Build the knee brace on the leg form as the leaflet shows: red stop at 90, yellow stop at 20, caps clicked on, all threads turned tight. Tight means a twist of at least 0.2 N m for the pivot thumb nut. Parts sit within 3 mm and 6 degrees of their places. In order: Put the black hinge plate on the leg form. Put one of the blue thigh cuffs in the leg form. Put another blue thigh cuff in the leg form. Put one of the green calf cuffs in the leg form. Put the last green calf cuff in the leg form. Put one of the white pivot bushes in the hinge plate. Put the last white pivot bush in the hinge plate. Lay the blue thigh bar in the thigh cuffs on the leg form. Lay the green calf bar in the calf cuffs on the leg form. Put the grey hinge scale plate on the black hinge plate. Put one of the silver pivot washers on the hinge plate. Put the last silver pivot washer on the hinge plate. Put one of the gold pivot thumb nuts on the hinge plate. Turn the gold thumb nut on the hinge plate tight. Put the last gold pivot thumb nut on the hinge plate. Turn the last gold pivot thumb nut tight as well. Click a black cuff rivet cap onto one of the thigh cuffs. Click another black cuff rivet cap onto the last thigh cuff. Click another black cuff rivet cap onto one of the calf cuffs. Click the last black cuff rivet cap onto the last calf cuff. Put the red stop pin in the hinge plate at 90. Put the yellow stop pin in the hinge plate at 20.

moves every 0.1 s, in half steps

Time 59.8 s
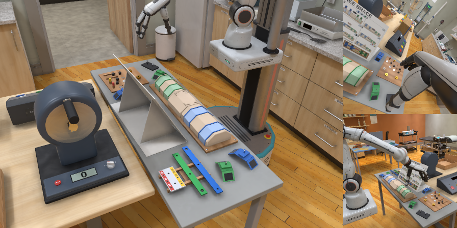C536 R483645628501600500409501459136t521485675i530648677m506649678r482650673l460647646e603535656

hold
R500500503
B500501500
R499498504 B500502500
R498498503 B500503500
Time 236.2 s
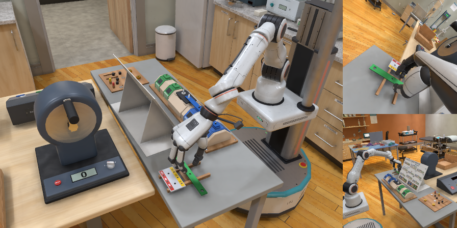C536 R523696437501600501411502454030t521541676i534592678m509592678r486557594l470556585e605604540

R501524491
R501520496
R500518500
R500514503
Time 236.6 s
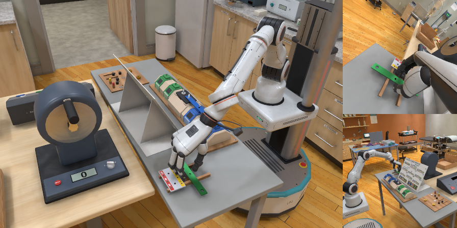C536 R523701436501600501411501454030t521541676i534592678m509592678r486557594l470556585e604606538

R500506503
hold
R502500501500502500500
hold
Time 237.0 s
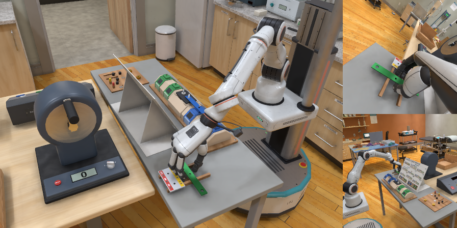C536 R523702436501600500411501455030t521541676i534592678m509592678r486557594l470556585e604606538

hold
hold
Rt500504500i500495500m500495500
hold
Rt500504500i500494500m500495500
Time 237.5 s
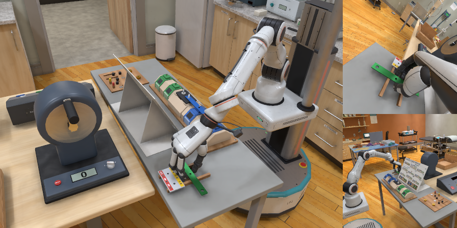C536 R523702436501600501411501455023t521544676i534588678m509588678r486557594l470556585e604606538

Rt500504500i500494500m500495500
Rt500501499i499498499m500499499
Rt501508498i499497498m500497498r500501498l500500498
Rt501514496i499495498m499495497r500500496l500500496
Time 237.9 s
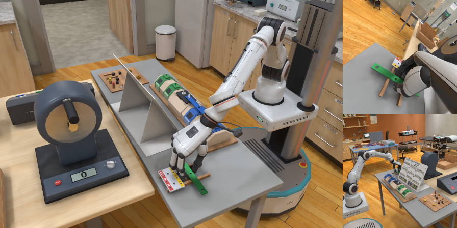C536 R523702436501600501411501455020t522544676i534586678m509586677r486557592l470556583e604606538

Rt501515496i499494498m499494498r500500496l501501496
R500494503i499493498r500500496l501501496
R500488503m500493498r500500496l501501497
R500480503m500493497r500501496l500501497
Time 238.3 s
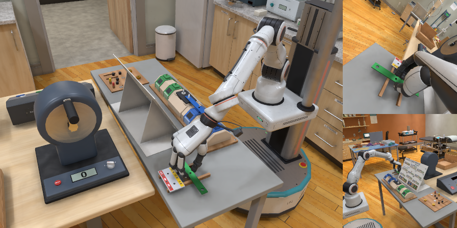C536 R523701436501600501411501455019t521545676i534586678m509586678r486557587l470557578e604606538

R500476503r500501496l500501497
R500480503
Rr499501496l500501497
R502496501
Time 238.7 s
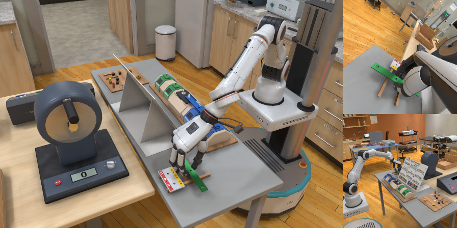C536 R523698436501600500411501455019t521545676i534586678m509586678r486558582l469559574e605605539

Rr500501497l500501497
hold
R500498503r500502498
hold
hold
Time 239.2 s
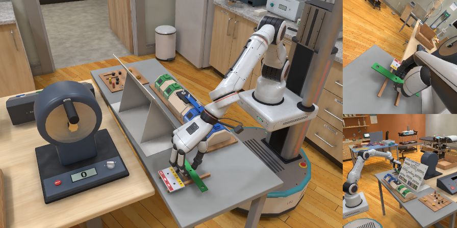C536 R523698436501600501411501455019t521545676i534586678m509586678r486560580l469559572e605605539

R500476503
R503452507
R513434519
R529434535
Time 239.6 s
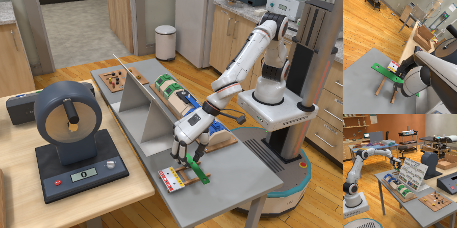C536 R525688439501600500411501455019t521545676i534586678m509586678r486560579l469559572e606602542

R544440556
R555452571
R562464579
R564472583
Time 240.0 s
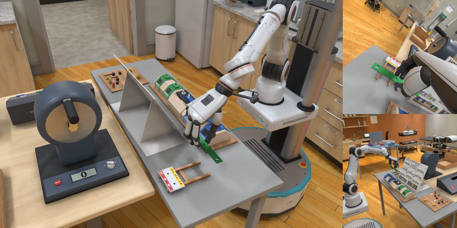C536 R537679454500600499411500455019t521545676i534586678m509586678r486560579l469559572e617591556

R560478588
R551480593
R535482599
R519484604
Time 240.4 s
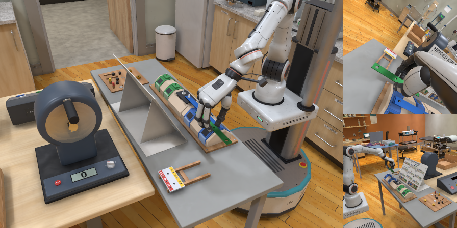C536 R546675474500600499411500455019t521545676i534586678m509586678r486560579l469559572e628584574

R499490608
R479494608
R466496606
R459498601501500498500
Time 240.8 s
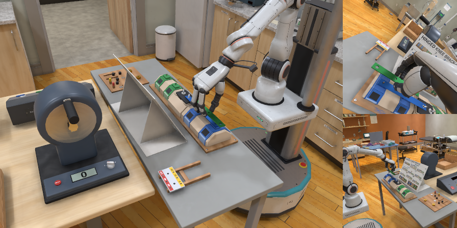C536 R542674496501600499411501455019t521545676i534586678m509586678r486560579l469559572e637583587

R457498602
R455498603502500501500
R457498602
R457500602
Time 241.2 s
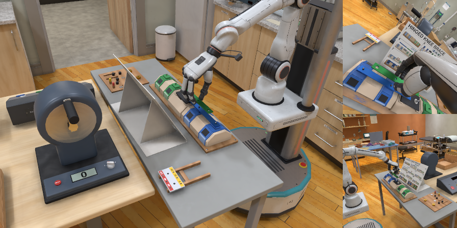C536 R532674518501600499411500454019t521545676i534586678m509586678r486560579l469559572e643583591

R455500601
R455498601
R458498600
R458498596503500502500
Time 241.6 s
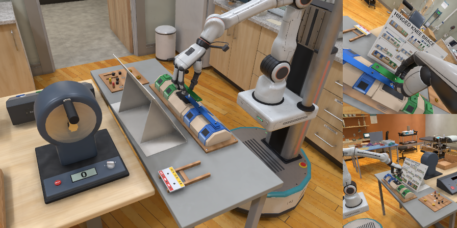C536 R523674539501600498411500454019t521545676i534586678m509586678r486560579l469559572e645583590

R461500588
R466500582
R469500574
R471500568
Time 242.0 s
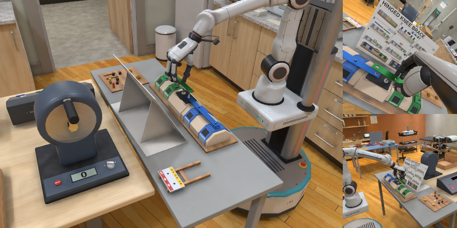C536 R515674556501600499411500454019t521545676i534586678m509586678r486560579l469559572e642583588

R476502557
R478504551
R482506542
R484506536
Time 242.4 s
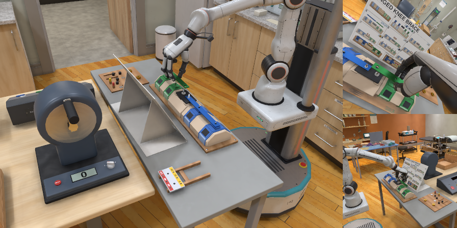C536 R511674566501600499411500454019t521545676i534586678m509586678r486560579l469559572e637583588

R491510526
R496512516
R498510506
hold
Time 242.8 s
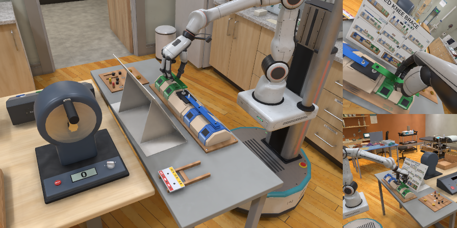C536 R509677570501600499411500454019t521545676i534586678m509586678r486560579l469559572e635583588

R502502501
hold
hold
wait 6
R501500498
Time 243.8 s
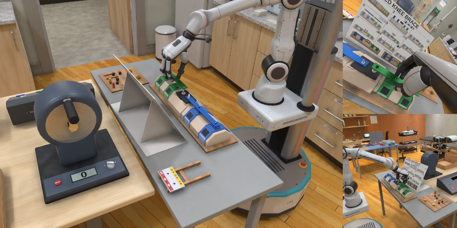C536 R510677570500600500411500454019t521545676i534586678m509586678r486560579l469559572e635583588

hold
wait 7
R500500500
R501504498
R501508498500502503500
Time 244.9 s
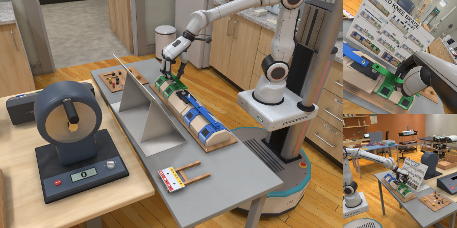C536 R509678569500600500411500454019t521545676i534586678m509586678r486560579l469559572e635583588

R503510500
R503510500
R500510500
R500510500
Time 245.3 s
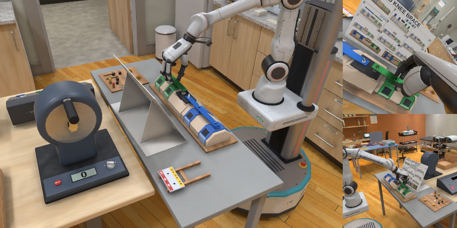C536 R510681569499600500411499455019t521545676i534586678m509586678r486560579l469559572e635583588

R502510501
R502510501
R500510500
R500508500
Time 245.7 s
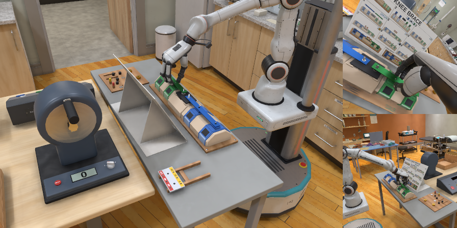C536 R510683569499600500411499455019t521545676i534586678m509586677r486560579l469559572e634583588

R502506501
R502504501
R500504500
R500504500
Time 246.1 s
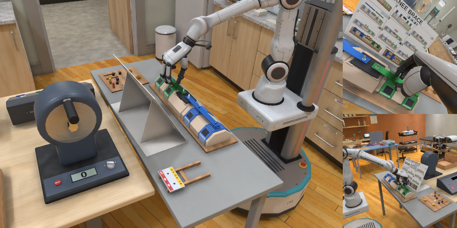C536 R510685569499600500411499455019t521545676i534586678m509586677r486560579l469559572e633583588

hold
R502502501
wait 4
Rt501510498i499495499m500496499
Rt500503500i500499500m500499500
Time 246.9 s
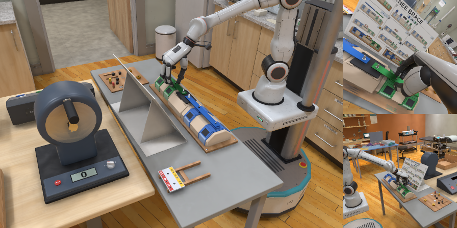C536 R510685569499600500411499455019t521545676i534586678m509586677r486560579l469559572e633583588

Rt500499500i500501500m500501500
Rt500499500i500501500
Rt500498499i500502499m500502499
Rt500498500i500502500m500502500
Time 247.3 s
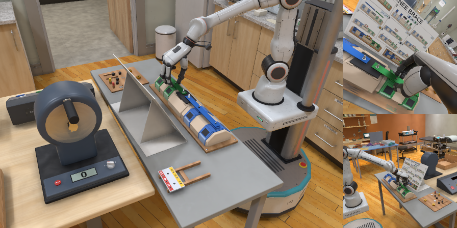C536 R510685569499600500411499455023t521543676i534588678m509588678r486560579l469559572e633583588

Rt500497500i500503500m500503500
Rt500498500i500502500
R502496497t500498500i500504500m500504500r500500504l501498505
R505480489t500493500i500509500m500509500r500498505l500498504
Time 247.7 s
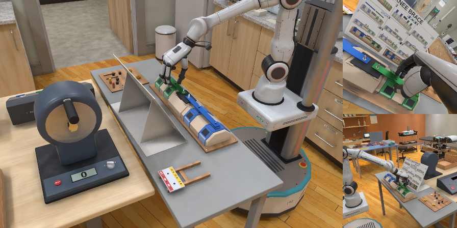C536 R510685569499600500411499455031t521540676i534592678m509592678r486560582l469558575e633583588

R511466478t500487500i500514500m500514500r500497510l501497508
R521466456t500485500i500515500m500515500r500499506l500499505
R531478433r500500505l500500504
R539486415r500500503l500500502
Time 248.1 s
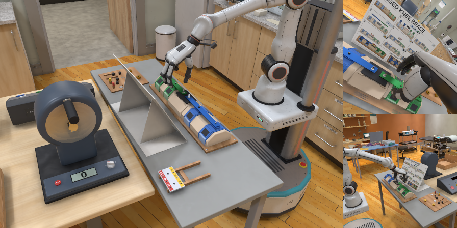C536 R514679560499600500411499455062t521525676i534608678m509608678r486558590l469556581e639583588

R542492407r500500503l501500502
R544494404r500500503l501500502
R544496404l501500502
R544496404498500499500r500499501l500499502
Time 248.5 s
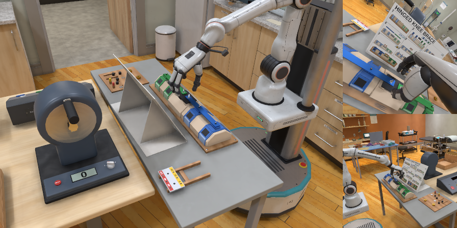C536 R524678537499600501411499455064t521523676i534609678m509609678r486558594l470556584e644583590

R544494401
R544494401
R546496402
R544496404497500498500
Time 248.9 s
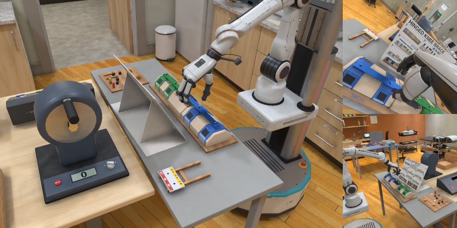C536 R534677515499600501410499456064t521523676i534609678m509609678r486557594l469555585e643583591

R546496402
R543496403
R543496403
R540498403
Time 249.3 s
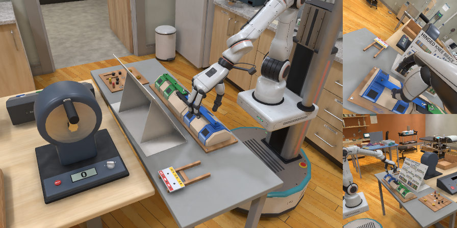C536 R543676494499600501410500456064t521523676i534609678m509609678r486557594l469555585e637583588

R535498400
R518500400498500496500
R499504398
R474510403
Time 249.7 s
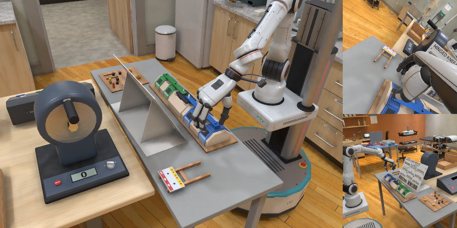C536 R545677471501600502410501456064t521523676i534609678m509609678r486557594l469555585e629584575

R454512410
R435514419
R426514428
R423514435
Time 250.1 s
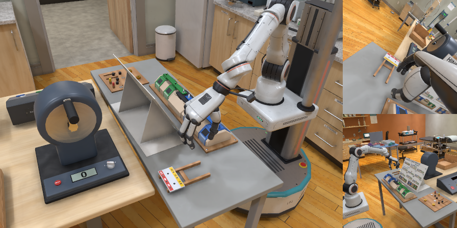C536 R532680453502600502410502456064t521523676i534609678m509609678r486557594l469555585e616591557

R424512438
R429512444
R436512449
R442512454
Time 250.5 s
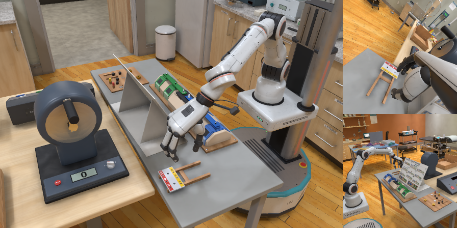C536 R517684440502600502410502456064t521523676i534609678m509609678r486557594l469555585e605602543

R449514461
R456516469
R461518472
R471522479
